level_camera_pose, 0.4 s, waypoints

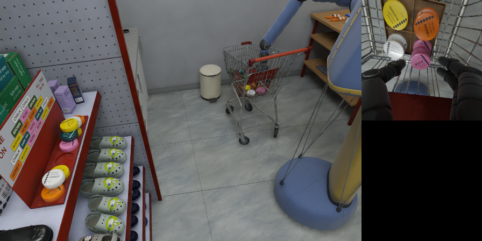R 630 1212 1891, 4 100 -6, 92 -1 39, 78, tips 0 -51 176, 15 50 178, -15 50 178. Base. Camera 1764, -5 64 77, 100 8 0
R657803723504600494592499539078t500500500i500500500m500500500 B500500500

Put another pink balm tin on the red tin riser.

R657814721507599488592498539079
